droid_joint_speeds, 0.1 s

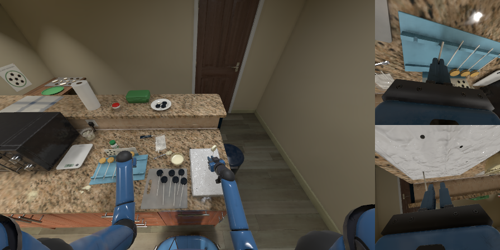R joints 0 -7 101 17 -40 -21, 575 -171 1009, 81 19 -55, -24 97 -2, 15. L joints 15 9 95 -10 -85 -6, 535 377 989, 27 24 -93, -20 96 19, 3. Torso joints 845. Base. Camera 111 -2 1776, 72 -1 -69, -2 -100 0

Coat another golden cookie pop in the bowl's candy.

[-0.18, 0.59, -0.50, 0.81, -0.76, -0.91, 0.84, 0.14, -0.32, 0.58, 0.75, 0.33, 0.90, 0.94, 0.000, 0.000, 0.000, 0.00]
